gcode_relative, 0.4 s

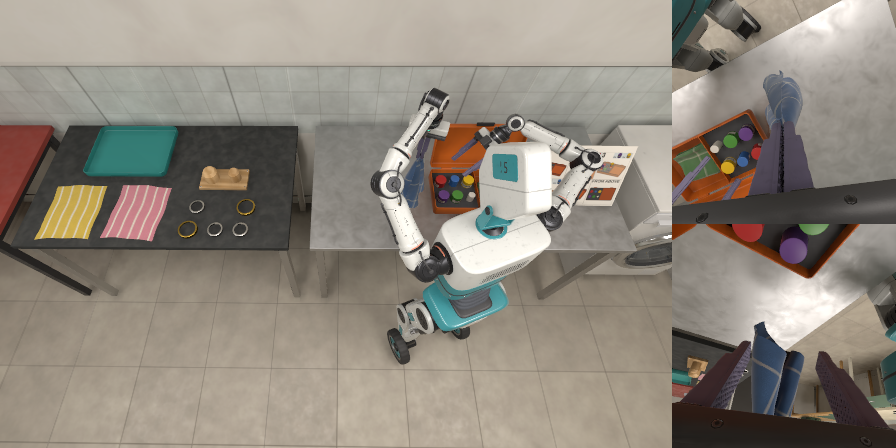R 430 -158 289, 0 71 -71, -100 0 0, 80. L 430 70 463, 0 0 -100, 64 77 0, 2. Base. Camera -288 673 1530, 45 -17 -87, -36 -93 -1

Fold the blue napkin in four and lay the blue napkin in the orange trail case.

T2 G91 G1 X0.0 Y0.0 Z0.0 A0.0 B0.0 C0.0 S4.4
